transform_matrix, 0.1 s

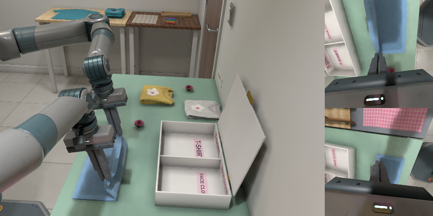R 579 -110 94, 22 0 -98, -98 1 -22, 3. L 581 104 94, 22 -1 -98, -98 1 -22, 4. Base. Camera 747 -707 723, -1 84 -54, 100 3 4
right matrix: -0.008 -0.975 0.221 0.579 -1.000 0.007 -0.002 -0.110 0.001 -0.221 -0.975 0.094; gripper: 0.003
left matrix: -0.009 -0.976 0.217 0.581 -1.000 0.007 -0.010 0.104 0.008 -0.218 -0.976 0.094; gripper: 0.004
base: 0.000 0.000 0.000

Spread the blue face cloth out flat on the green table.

right matrix: -0.008 -0.953 0.303 0.547 -1.000 0.008 -0.002 -0.109 0.000 -0.303 -0.953 0.087; gripper: 0.000
left matrix: -0.009 -0.954 0.300 0.550 -1.000 0.007 -0.009 0.104 0.007 -0.300 -0.954 0.087; gripper: 0.000
